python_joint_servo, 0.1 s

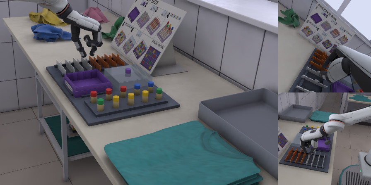R joints -29 6 96 -44 53 34, 642 247 944, 8 0 -100, 99 -7 8, 2, tips 21 49 177, 22 83 178, 9 62 106, -14 57 94, -30 56 84. Torso joints 302. Base. Camera 138 -1096 1460, 44 79 -43, 88 -47 5
arm.servo_j([-0.503, 0.106, 1.672, -0.770, 0.920, 0.600])
arm.gripper.move(0.002)
arm.move_thumb(0.021, 0.049, 0.177)
arm.move_index(0.022, 0.083, 0.178)
arm.move_middle(0.009, 0.062, 0.106)
arm.move_ring(-0.014, 0.057, 0.094)
arm.move_little(-0.030, 0.056, 0.084)
torso.move(0.302)
base.move(0.000, 0.000, 0.000)

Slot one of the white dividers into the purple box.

arm.servo_j([-0.507, 0.105, 1.690, -0.777, 0.905, 0.621])
arm.gripper.move(0.003)
arm.move_index(0.022, 0.084, 0.178)
arm.move_middle(0.009, 0.062, 0.105)
